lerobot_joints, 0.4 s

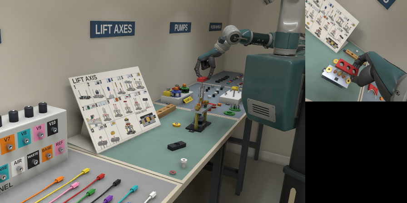R joints 113 56 -97 120 -91 64 -139, 486 -91 242, -7 6 -100, 88 46 -3, 25, tips 15 26 124, 24 66 126, 7 66 125, -10 43 56, -22 41 51. Torso joints 689. Base. Camera -512 930 504, 78 -57 -27, -58 -81 5
{"j1.pos": 113.1, "j2.pos": 56.1, "j3.pos": -96.7, "j4.pos": 119.5, "j5.pos": -91.2, "j6.pos": 64.0, "j7.pos": -139.2, "grip.pos": 26, "thumb_x.pos": 14.6, "thumb_y.pos": 26.1, "thumb_z.pos": 124.2, "index_x.pos": 23.9, "index_y.pos": 65.6, "index_z.pos": 125.5, "middle_x.pos": 6.7, "middle_y.pos": 66.0, "middle_z.pos": 124.9, "ring_x.pos": -10.0, "ring_y.pos": 43.1, "ring_z.pos": 55.6, "little_x.pos": -21.9, "little_y.pos": 41.4, "little_z.pos": 50.8, "t1.pos": 689.2, "forward.pos": 0.0, "left.pos": 0.0, "turn_left.pos": 0.0}

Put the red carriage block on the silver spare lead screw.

{"j1.pos": 113.4, "j2.pos": 56.2, "j3.pos": -98.3, "j4.pos": 119.9, "j5.pos": -91.9, "j6.pos": 62.8, "j7.pos": -138.7, "grip.pos": 10, "thumb_x.pos": 16.9, "thumb_y.pos": 46.9, "thumb_z.pos": 118.2, "index_x.pos": 22.4, "index_y.pos": 54.9, "index_z.pos": 122.5, "middle_x.pos": 6.1, "middle_y.pos": 57.7, "middle_z.pos": 121.8, "ring_x.pos": -10.2, "ring_y.pos": 43.4, "ring_z.pos": 55.5, "little_x.pos": -21.5, "little_y.pos": 41.4, "little_z.pos": 50.7, "t1.pos": 690.1, "forward.pos": 0.0, "left.pos": 0.1, "turn_left.pos": 0.0}
